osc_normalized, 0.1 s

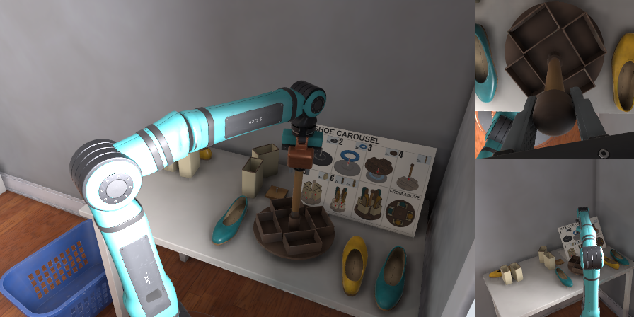R 397 -320 271, 0 0 -100, 2 -100 0, 37. Camera -598 -334 925, 83 17 -53, 20 -98 0

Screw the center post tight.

[0.002, 0.002, 0.000, 0.000, 0.000, -0.164, 0.56]
